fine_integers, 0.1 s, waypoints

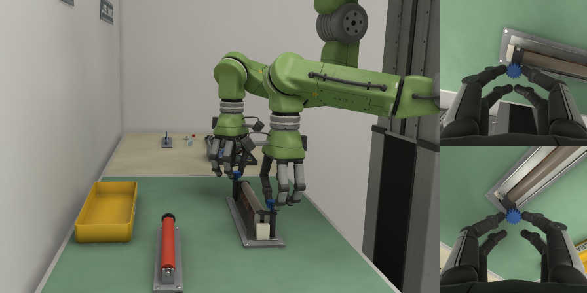R 305 -157 84, 0 0 -100, 68 73 0, 26, tips 19 -21 147, 18 21 146, -18 20 146, -18 -21 147. L 249 99 84, 0 0 -100, 14 -99 0, 22, tips 18 19 146, 18 -19 147, -18 -8 142, -18 8 142. Base. Camera 543 993 377, -18 -96 -19, -98 18 2
30453,-15659,8404,11504,29209,-30,2598,1857,-2112,14686,1842,2086,14642,-1842,2030,14632,-1842,-2059,14668,24907,9867,8388,-31321,-2220,5,2155,1837,1863,14557,1842,-1892,14660,-1842,-796,14247,-1842,832,14229,0,0,0

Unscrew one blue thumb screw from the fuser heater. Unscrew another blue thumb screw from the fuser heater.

29629,-16188,8377,18568,25326,-40,2503,1856,-2110,14691,1842,2115,14676,-1842,2062,14641,-1842,-2036,14574,24933,10761,8466,-30853,5828,5,1946,1899,1621,14465,1842,-1901,14585,-1842,-741,14182,-1842,778,14165,-2,-1,2
